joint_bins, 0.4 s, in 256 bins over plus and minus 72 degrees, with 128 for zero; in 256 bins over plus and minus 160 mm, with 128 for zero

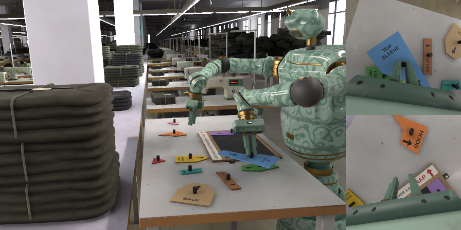R joints 104 41 -105 94 -123 92 61, 551 -242 88, 13 -8 -99, -58 -81 -1, 28. L joints 98 35 -103 112 124 -134 31, 444 226 79, 6 48 -87, 99 -12 0, 13. Torso joints 308. Base. Camera 924 1279 491, -17 -96 -23, -98 19 -3

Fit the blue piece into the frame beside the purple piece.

128 128 128 128 128 128 128 64 115 104 139 139 110 119 98 0 128 128 128 128
